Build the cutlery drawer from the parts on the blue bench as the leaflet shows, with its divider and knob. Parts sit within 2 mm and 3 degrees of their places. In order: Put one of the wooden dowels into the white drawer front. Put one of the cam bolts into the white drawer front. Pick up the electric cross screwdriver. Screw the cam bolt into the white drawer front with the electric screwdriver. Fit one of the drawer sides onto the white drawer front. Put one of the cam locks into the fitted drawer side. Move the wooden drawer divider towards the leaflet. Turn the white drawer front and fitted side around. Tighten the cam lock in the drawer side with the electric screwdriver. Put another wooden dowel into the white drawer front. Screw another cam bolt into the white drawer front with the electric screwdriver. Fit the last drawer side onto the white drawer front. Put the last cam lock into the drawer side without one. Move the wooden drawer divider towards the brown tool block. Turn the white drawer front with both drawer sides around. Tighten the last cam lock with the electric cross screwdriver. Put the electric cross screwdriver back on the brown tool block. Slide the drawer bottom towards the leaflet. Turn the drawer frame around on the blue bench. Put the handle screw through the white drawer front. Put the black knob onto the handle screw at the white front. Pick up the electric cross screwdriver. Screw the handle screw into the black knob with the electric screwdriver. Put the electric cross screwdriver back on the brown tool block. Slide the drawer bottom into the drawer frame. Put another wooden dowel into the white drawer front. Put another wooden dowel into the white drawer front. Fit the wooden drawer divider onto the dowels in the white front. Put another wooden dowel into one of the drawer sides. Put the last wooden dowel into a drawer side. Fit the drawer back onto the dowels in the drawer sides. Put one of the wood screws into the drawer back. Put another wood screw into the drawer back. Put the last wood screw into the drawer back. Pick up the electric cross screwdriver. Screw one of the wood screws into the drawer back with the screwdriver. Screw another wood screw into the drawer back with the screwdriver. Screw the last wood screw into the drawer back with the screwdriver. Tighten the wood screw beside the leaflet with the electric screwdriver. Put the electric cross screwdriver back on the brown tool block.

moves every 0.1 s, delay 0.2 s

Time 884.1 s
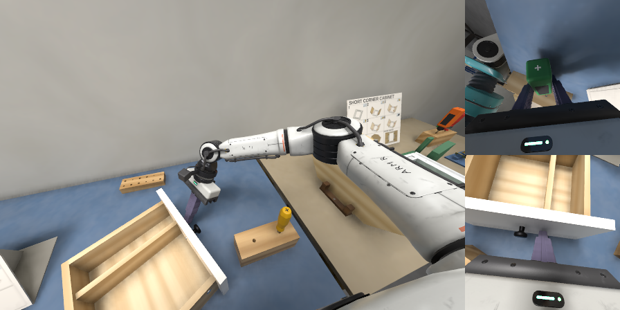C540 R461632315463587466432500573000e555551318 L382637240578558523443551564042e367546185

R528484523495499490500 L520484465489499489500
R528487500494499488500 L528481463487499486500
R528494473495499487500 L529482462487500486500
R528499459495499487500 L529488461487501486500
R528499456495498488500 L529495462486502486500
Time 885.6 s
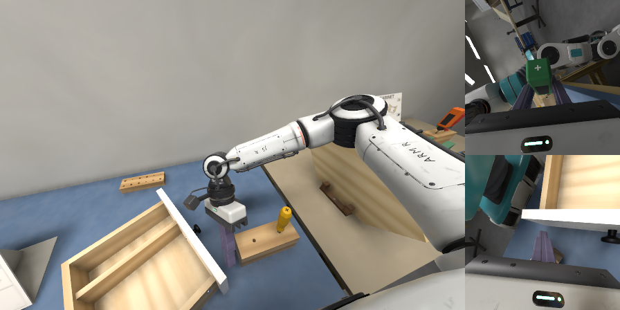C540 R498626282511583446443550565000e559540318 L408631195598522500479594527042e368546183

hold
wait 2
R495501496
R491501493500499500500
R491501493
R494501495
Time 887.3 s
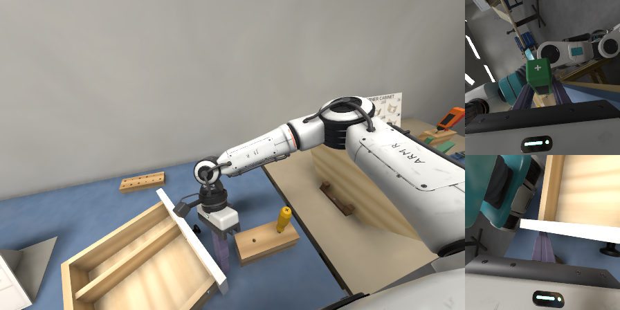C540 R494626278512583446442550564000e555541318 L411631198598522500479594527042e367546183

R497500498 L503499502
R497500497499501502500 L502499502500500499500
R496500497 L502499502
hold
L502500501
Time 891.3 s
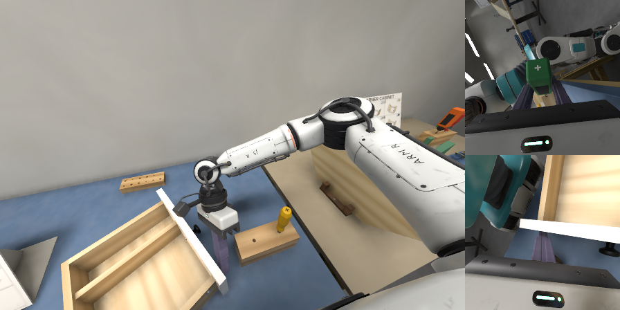C540 R493626279512583446442550564000e555541318 L414630201598521501479594527042e368545183

L508500505
R495500496
L507500506
L507500506
hold
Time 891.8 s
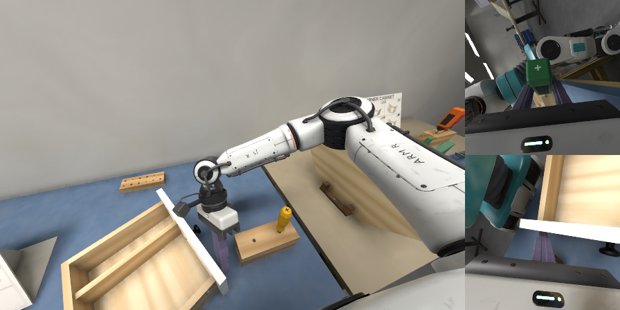C540 R493626279512583446442550564000e555541318 L414630201598521502480594526042e368545183

R495500495498501503500 L508500506
hold
hold
L508500506
hold
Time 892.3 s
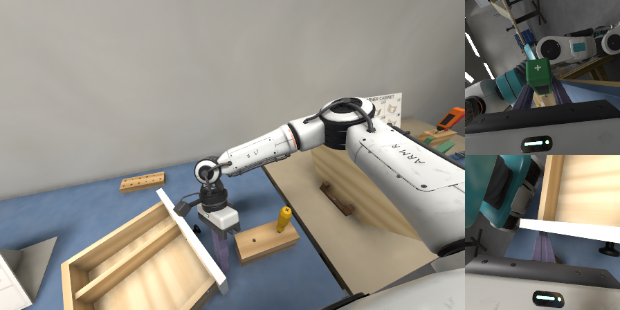C540 R493626279512583446442550564000e555541318 L415630201598521502480594527042e368545183

L508500506
hold
L508500507
R495499494
hold
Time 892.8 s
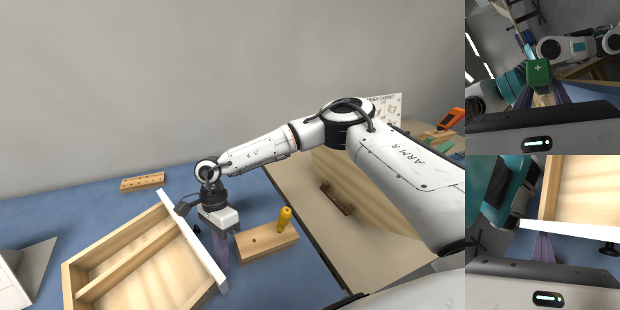C540 R494626279512583446442550564000e555541318 L415630201598521502480594526042e368545183

L508500507
hold
L509500507
hold
hold
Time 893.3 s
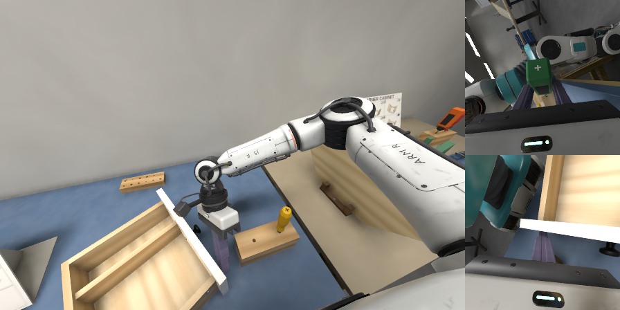C540 R494626279512583446442550564000e555541318 L415630202598521501480594526042e368545183

hold
hold
hold
hold
hold
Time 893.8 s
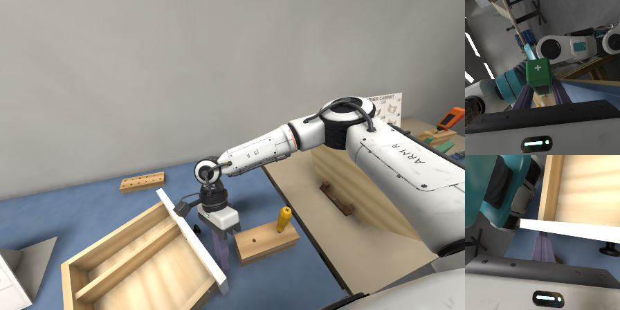C540 R494626279512583446442550564000e555541318 L415630202598521501480594526042e368545183

L508500507
hold
hold
L508500507
R493500494
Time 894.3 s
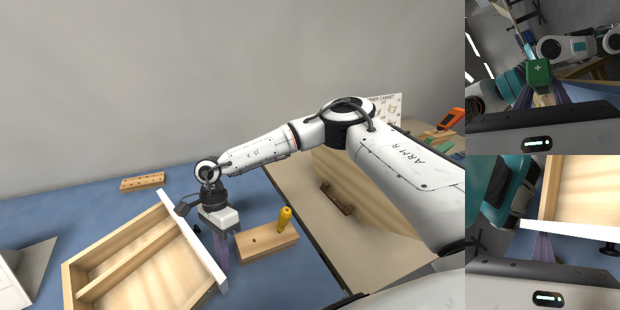C540 R494626279512583446442550564000e555541318 L416630202598520501480594526042e368545183

L508500507
L509500507
hold
hold
L509500507
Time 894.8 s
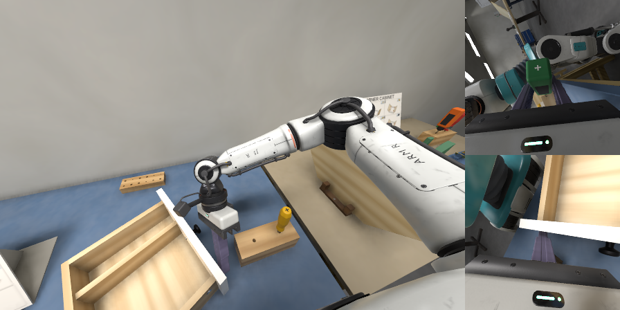C540 R494626279512583446442550564000e555541318 L416630202598520501480594526042e368545183

L509500508
hold
hold
L509500508
hold
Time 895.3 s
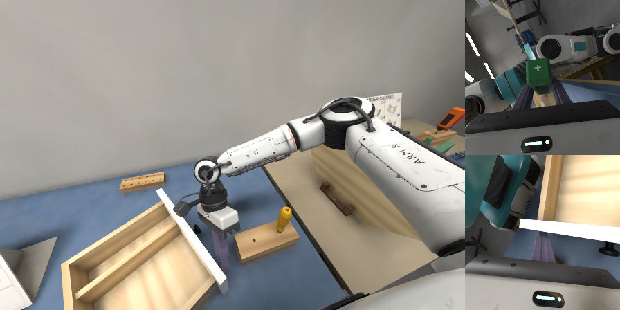C540 R494626279512583446442550564000e555541318 L416630202598520501480594526042e368545183

L510500508
R493499493
hold
hold
L510500508
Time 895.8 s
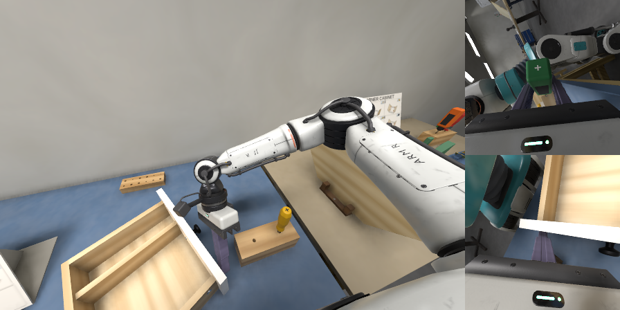C540 R494626279512583446442550564000e555541318 L416630202598520501480594526042e368545183

hold
hold
R493499492497501503500 L510500508
hold
L509500508
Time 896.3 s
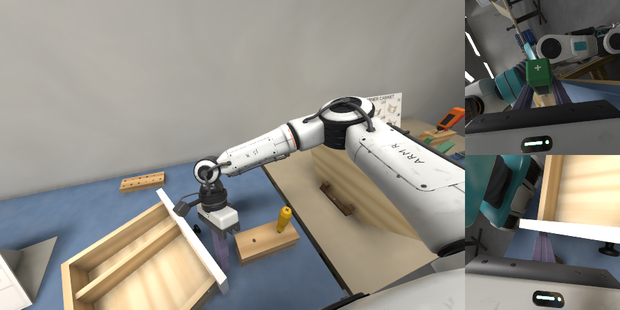C540 R494626279513583446442550564000e555541318 L417630203598520501480594526042e368545183

hold
hold
hold
hold
hold
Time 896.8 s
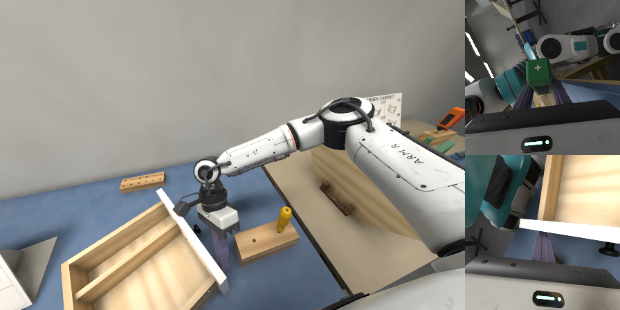C540 R494626279513583446442550564000e555541318 L417630203598520501480594526042e368545183

hold
hold
R495499494498502502500 L505500505
R496500496499501502500 L502501502501500501500
R498500498500500501500 L500501500
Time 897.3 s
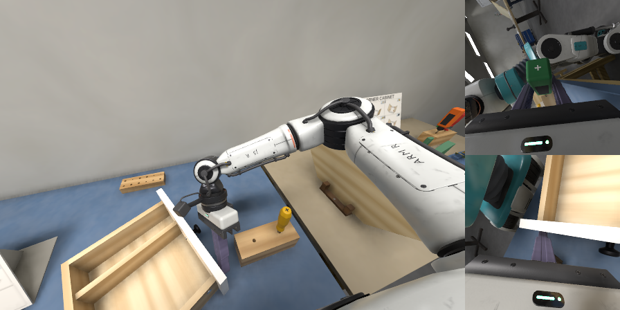C540 R494626279512583446442550564000e555541318 L417630203598520501480594526042e368545183

R499500499 L498501498500500501500
hold
hold
hold
R498500498 L501501501
